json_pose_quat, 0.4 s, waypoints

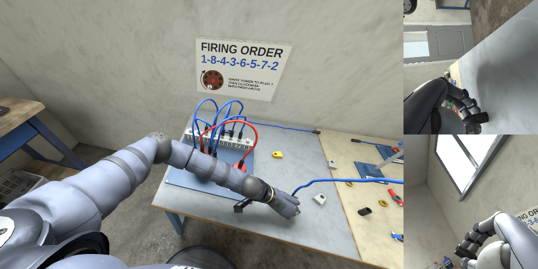R 276 -283 475, -26 96 -2, 83 24 50, 11, tips 14 34 124, 24 59 125, 6 60 125, -10 43 56, -22 42 51. L 406 -245 27, 59 -49 -64, 64 77 0, 10, tips 14 -34 124, 25 -59 126, 6 -59 125, -10 -42 56, -22 -42 51. Base. Camera 127 19 638, 65 16 -74, 24 -97 0
{"right": {"position": [0.276, -0.283, 0.475], "rotation": [0.429, -0.271, -0.659, -0.555], "gripper": 0.011, "thumb": [0.014, 0.034, 0.124], "index": [0.024, 0.059, 0.125], "middle": [0.006, 0.060, 0.125], "ring": [-0.010, 0.043, 0.056], "little": [-0.022, 0.042, 0.051]}, "left": {"position": [0.406, -0.245, 0.027], "rotation": [0.396, 0.308, 0.853, -0.144], "gripper": 0.010, "thumb": [0.014, -0.034, 0.124], "index": [0.025, -0.059, 0.126], "middle": [0.006, -0.059, 0.125], "ring": [-0.010, -0.042, 0.056], "little": [-0.022, -0.042, 0.051]}, "base": [0.000, 0.000, 0.000]}

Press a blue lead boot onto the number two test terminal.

{"right": {"position": [0.274, -0.265, 0.463], "rotation": [0.417, -0.248, -0.698, -0.526], "gripper": 0.000, "thumb": [0.017, 0.056, 0.116], "index": [0.022, 0.046, 0.120], "middle": [0.006, 0.049, 0.121], "little": [-0.021, 0.041, 0.051]}, "left": {"position": [0.405, -0.237, 0.053], "rotation": [0.394, 0.309, 0.854, -0.141], "gripper": 0.000, "thumb": [0.017, -0.052, 0.118], "index": [0.022, -0.048, 0.122], "middle": [0.006, -0.052, 0.122], "ring": [-0.011, -0.043, 0.056], "little": [-0.021, -0.041, 0.052]}}
